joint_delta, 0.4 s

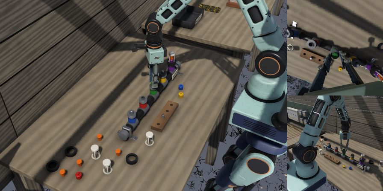R joints 2 29 15 112 -11 41 -24, 475 87 118, 1 0 -100, 70 -71 0, 33. Torso joints 416. Base. Camera -97 1059 1004, 41 -64 -65, -85 -53 -1

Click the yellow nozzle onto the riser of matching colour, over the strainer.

R507478506497509527492501 B500500500
